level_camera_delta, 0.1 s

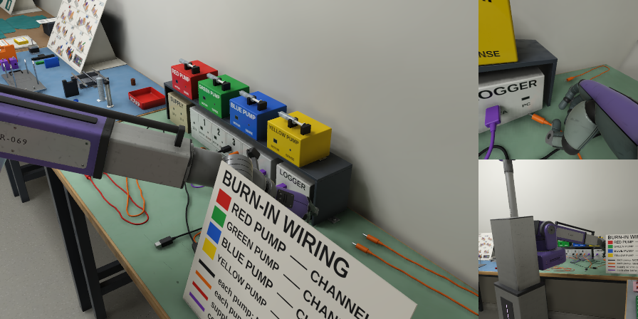R 122 688 893, 11 88 46, 97 0 -23, 7, tips 17 29 104, 18 66 105, 7 36 87, -8 31 78, -18 32 70. Base. Camera 1530, 0 51 86, 100 1 0

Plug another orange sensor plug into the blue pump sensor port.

R504514517500510500501t500500500i500500500r500500500l500500501 B500500500
